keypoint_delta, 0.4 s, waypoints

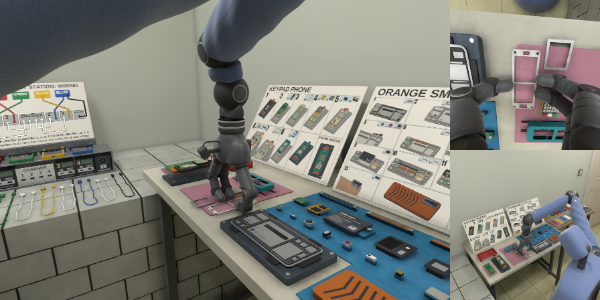R 9 297 638, -1 100 2, -50 -3 86, 37, tips 0 -32 159, 15 28 161, -15 28 161. Base. Camera 303, -1 25 97, 100 3 0

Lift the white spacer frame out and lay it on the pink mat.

R500500500502501497497501504t500498500i500502500m500502500 B500500500
